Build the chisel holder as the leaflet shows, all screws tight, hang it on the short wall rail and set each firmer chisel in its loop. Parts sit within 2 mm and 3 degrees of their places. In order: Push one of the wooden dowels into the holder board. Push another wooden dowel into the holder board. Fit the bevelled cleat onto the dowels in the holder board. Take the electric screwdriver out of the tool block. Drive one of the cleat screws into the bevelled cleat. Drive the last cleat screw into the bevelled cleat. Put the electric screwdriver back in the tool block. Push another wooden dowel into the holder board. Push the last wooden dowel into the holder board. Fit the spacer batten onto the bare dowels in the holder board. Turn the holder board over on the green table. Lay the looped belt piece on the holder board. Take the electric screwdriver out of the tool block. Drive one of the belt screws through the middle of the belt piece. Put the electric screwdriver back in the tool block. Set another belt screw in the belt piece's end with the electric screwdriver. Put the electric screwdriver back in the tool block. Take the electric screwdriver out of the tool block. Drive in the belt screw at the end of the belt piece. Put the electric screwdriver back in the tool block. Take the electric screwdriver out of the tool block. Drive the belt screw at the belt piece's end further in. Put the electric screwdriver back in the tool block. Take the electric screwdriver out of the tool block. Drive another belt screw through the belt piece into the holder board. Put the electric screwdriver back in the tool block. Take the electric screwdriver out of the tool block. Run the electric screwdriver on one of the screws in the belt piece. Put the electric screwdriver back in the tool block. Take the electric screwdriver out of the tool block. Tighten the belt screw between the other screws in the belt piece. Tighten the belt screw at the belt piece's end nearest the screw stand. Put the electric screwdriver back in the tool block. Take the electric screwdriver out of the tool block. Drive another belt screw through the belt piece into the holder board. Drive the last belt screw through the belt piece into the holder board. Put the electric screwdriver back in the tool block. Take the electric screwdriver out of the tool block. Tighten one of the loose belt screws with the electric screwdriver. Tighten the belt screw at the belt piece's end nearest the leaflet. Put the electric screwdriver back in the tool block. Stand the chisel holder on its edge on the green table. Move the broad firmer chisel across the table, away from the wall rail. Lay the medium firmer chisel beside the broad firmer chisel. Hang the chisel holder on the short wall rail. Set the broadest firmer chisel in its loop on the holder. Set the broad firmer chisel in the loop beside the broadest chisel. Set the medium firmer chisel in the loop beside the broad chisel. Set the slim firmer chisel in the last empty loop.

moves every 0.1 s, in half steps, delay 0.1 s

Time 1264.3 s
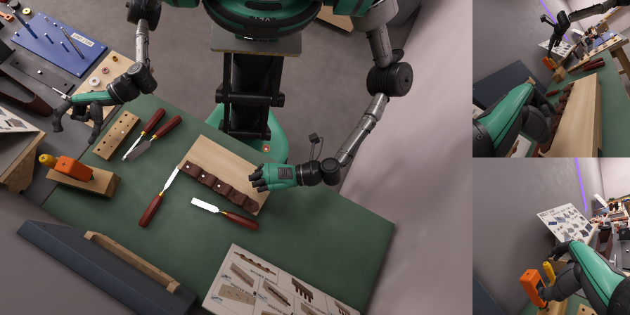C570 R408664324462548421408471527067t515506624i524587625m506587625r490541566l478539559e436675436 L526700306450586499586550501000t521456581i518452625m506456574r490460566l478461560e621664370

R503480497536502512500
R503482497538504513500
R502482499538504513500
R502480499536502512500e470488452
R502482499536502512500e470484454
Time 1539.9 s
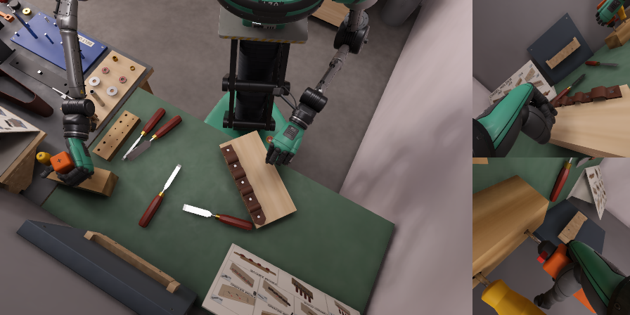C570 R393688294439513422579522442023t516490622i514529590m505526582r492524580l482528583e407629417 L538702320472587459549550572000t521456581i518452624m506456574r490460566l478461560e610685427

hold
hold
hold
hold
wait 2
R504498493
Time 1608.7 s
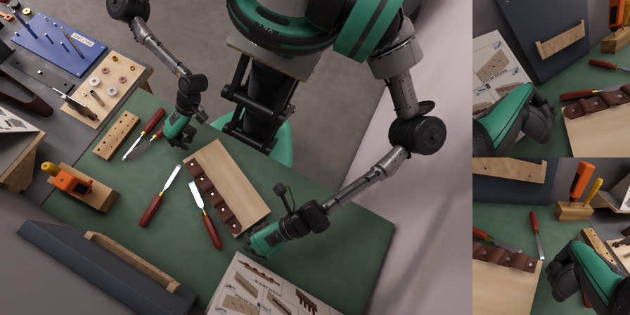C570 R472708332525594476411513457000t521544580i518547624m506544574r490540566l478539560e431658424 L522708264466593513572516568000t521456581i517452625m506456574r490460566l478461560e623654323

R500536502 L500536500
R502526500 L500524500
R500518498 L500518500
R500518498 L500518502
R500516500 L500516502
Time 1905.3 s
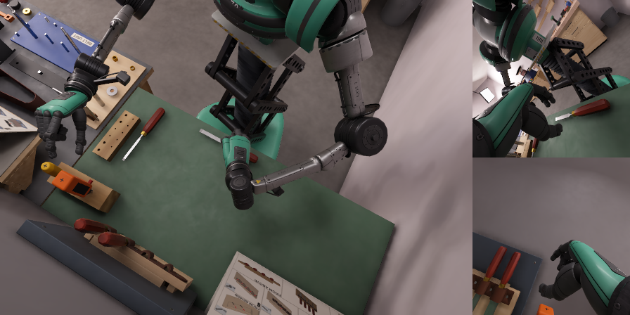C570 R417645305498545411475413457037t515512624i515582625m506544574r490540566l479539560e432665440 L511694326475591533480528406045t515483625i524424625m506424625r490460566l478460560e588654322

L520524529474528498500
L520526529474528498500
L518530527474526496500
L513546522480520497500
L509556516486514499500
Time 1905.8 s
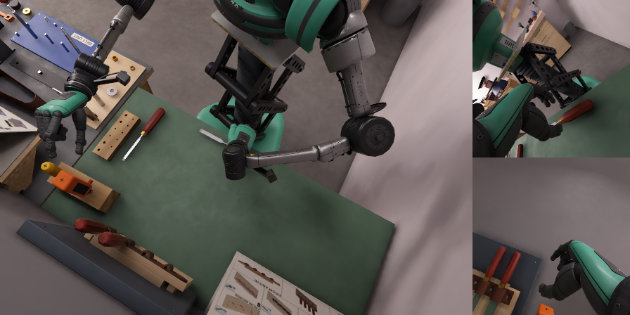C570 R417645305498545411475413457037t515512624i515582625m506544574r490540566l479539560e432665440 L516702333484598514457506410045t515483625i524424625m506424625r490460566l478460559e590651321

L504540509492508500500
hold
L500500500500500500500
L500500500
hold
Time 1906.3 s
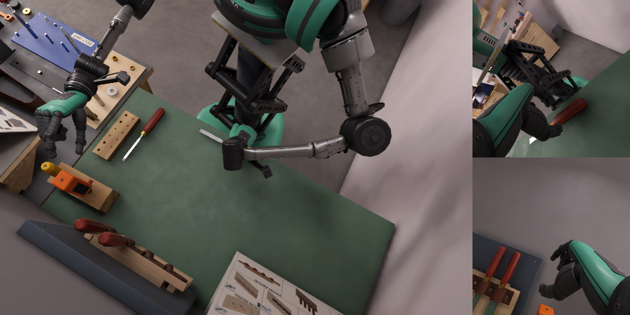C570 R417645305498545411475413457037t515512624i515582625m506544574r490540566l479539560e432665440 L517710335485598508451500413045t515483625i524424625m506424625r490460566l478460559e590653322

hold
hold
L496532501
L493564503500498500500
L495564505
L497544503
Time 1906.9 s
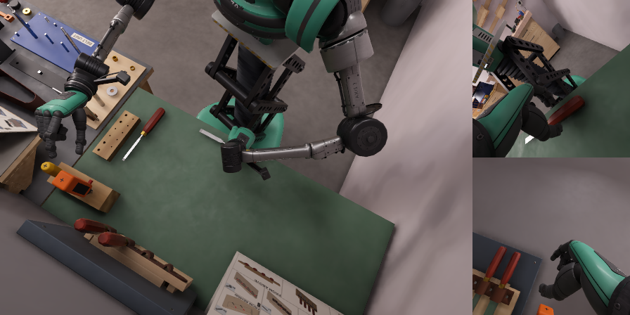C570 R417645305498545411475413457037t515512624i515582625m506544574r490540566l479539560e432665440 L516716335485598509451500413045t515483625i524424625m506424625r490460566l478460559e588656323

L500522500
hold
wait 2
L500502500
hold
hold
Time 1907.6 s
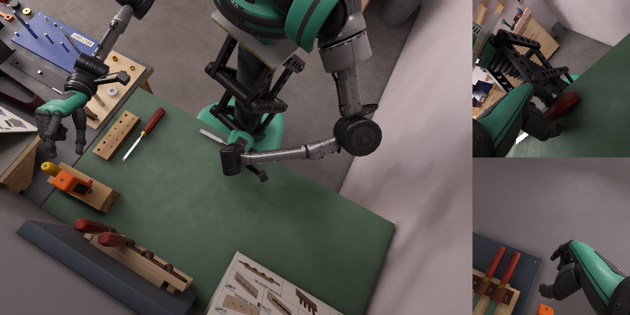C570 R417645305498545411475413457037t515512624i515582625m506544574r490540566l479539560e432665440 L516722335485598509452500412044t515483625i524424625m506424625r490460566l478460559e587658324

Lt500494500i500504501m500505500
hold
Lt500494500i500505500m500505500
Lt500495500i500507500m500505500
Lt500495500m500505500
Lt500495500i500507500m500505500
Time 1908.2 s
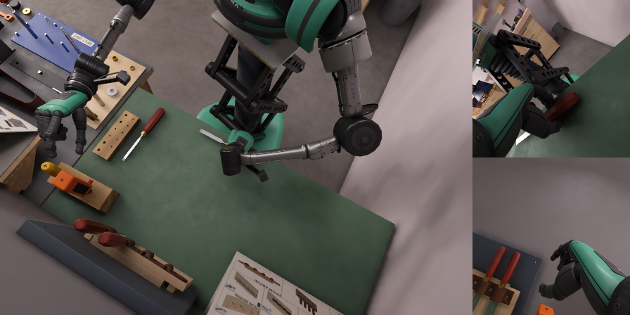C570 R417645305498545411475413457037t515512624i515582625m506544574r490540566l479539560e432665440 L516722336485598509452501412032t515476625i524426626m506431625r490460566l478460559e587658324

Lt500494500i500509499m500505500
Lt500500499i500509499m500501500
Li500508499
Lt500498499i500502499m500502499
Lt500490498i499504499m500505498r500500499
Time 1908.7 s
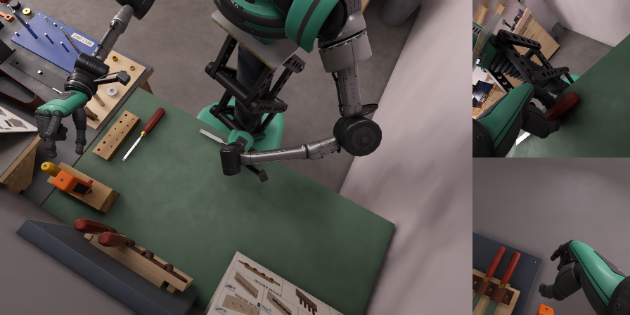C570 R417645305498545411475413457037t515512624i515582625m506544574r490540566l479539560e432665440 L516722336485598509452501412025t515474624i524434626m507434626r490460566l478460559e587658324

Lt501483496i499507498m499508497r500500497l500500497
L500502498t502479494i499510497m499510496l501500497
L500496498r500500497
L500488498r500500497l501499498
L500470500t501484496i498508498m500509497r500500497l500500498
L500452500t501487497i499507499m500507498r500500497l500500498
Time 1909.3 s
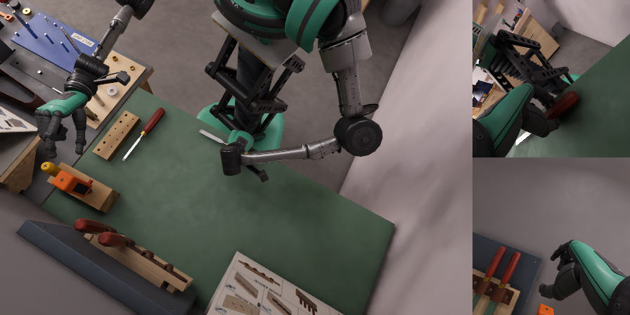C570 R417645305498545411475413457037t515512624i515582625m506544574r490540566l479539560e432665440 L516721335485598509452500412022t515471624i524435625m506435625r490460562l479460556e588657324

L500440500r500500497l500500498
L500438502t501484496i499508498m500508497l500499498
L500452502t501482494i498509497m500509496r500499498l500499498
L500476500t501480494m499510496r500499498l500499498
hold
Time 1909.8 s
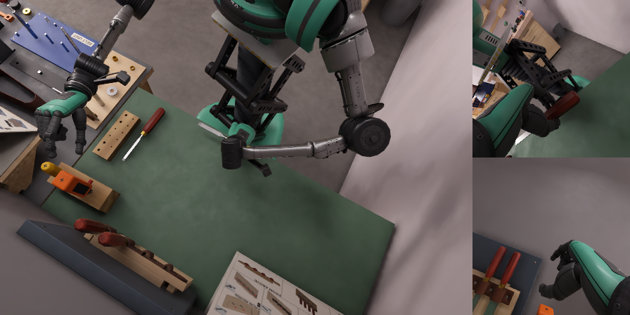C570 R417645305498545411475413457037t515512624i515582625m506544574r490540566l479539560e432665440 L516708335484598508452500412022t515472625i524435626m507435625r490460558l479459553e589653321

Lr499499499l500499499
Lt502481494
hold
Lr500498499
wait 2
L484476482487510495500
L468454462475518492500e447488473
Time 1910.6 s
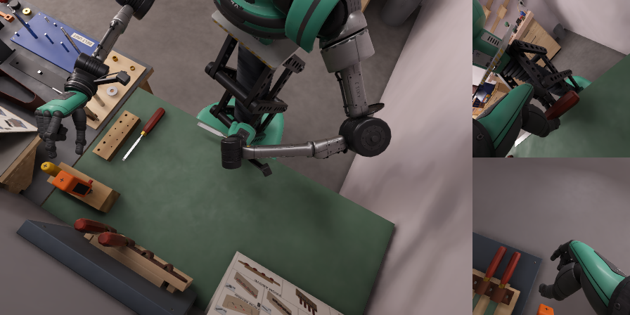C570 R417645305498545411475413457037t515512624i515582625m506544574r490540566l479539560e432665440 L516707335485598508452500412022t515471624i523435625m506435625r490457556l478458551e589653321

L460444450467522490500e435472460
L462446450468522488500e435462460
L462446452468522488500e434460464
L462444452467522490500e435454469
L464446453469522491500e439446472
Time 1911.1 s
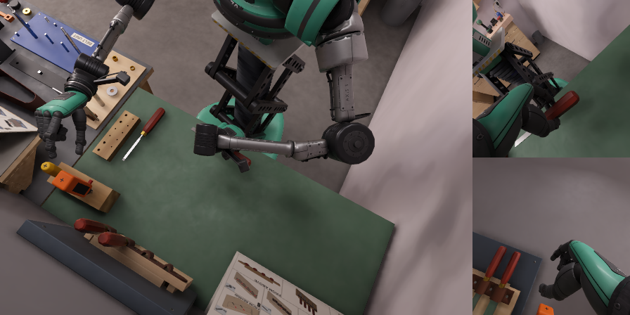C570 R417645305498545411475413457037t515512624i515582625m506544574r490540566l479539560e432665440 L507694323493599485436484425022t515471624i523434625m506435625r490457556l478458551e574646313

L463446455470524489500t500481494i499510497e441430472
L462446452470524489500e442418474
L464448453467522490500e445416481
L466446451467522490500e451420489
L466444451467522490500e454420495
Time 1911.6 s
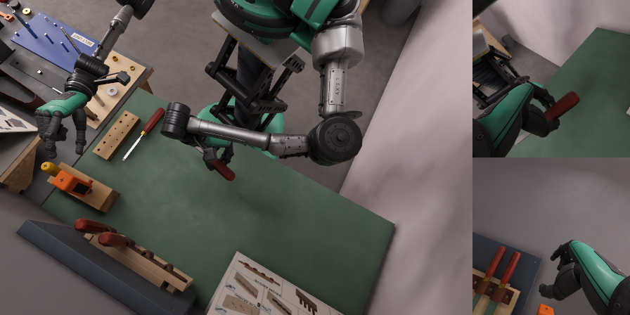C570 R417645305498545411475413457037t515512624i515582625m506544574r490540566l479539560e432665440 L498681309495591459420472447021t514471624i523435625m506435625r490457556l478458551e558628306

L466446451470522489500e454428502
L464448453470522489500e457434507
L464448453467522490500e461442509
L464448453467522490500e464442512
L466448453469522491500e465442517
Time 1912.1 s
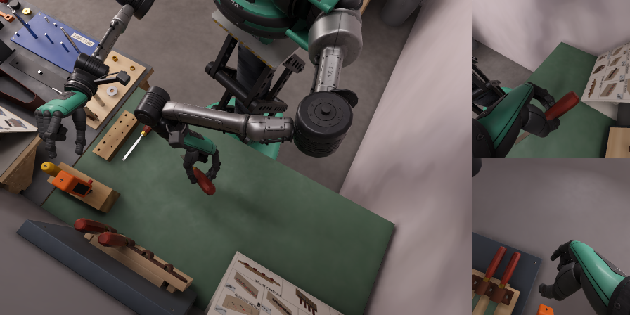C570 R417645305498545411475413457037t515512624i515582625m506544574r490540566l479539560e432665440 L488666295493577436409468473021t514471624i523435625m506435625r490457556l478458551e547610307

L466446453469522491500e469446518
L466448451467524490500e474458516
L466450451468524488500e476476513
L464448451470522489500e483476512
L466450451469522491500
